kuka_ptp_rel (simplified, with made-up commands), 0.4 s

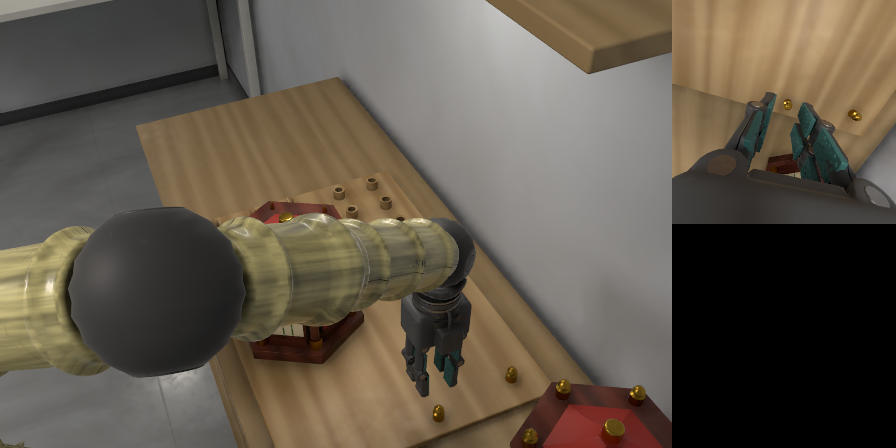R joints 129 49 21 96 -64 -54 -53, 741 -480 118, -1 0 -100, 97 -24 -1, 32. Torso joints 641. Base. Camera 274 -974 974, 41 64 -65, 81 -58 -5

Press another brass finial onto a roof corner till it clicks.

PTP_REL {A1 -2.95, A2 -0.29, A3 -0.04, A4 -2.13, A5 0.28, A6 1.91, A7 -1.45}
